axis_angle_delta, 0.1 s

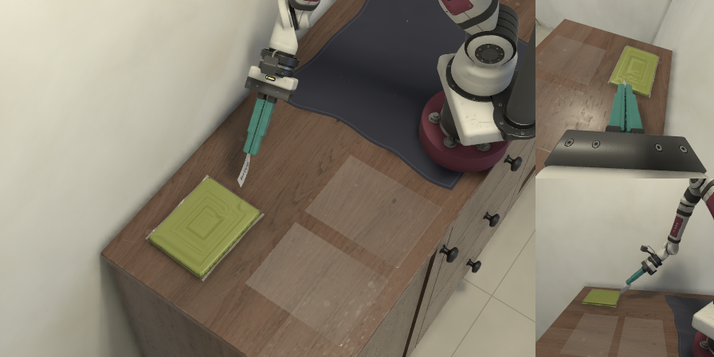R 411 36 111, 41 64 -65, 85 -52 2, 1. Camera 485 925 1415, -6 -53 -85, -99 15 -2

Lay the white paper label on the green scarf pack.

position: 3.8 3.2 0.0; rotation: 0.66 0.25 0.71 1.4; gripper: 0.0
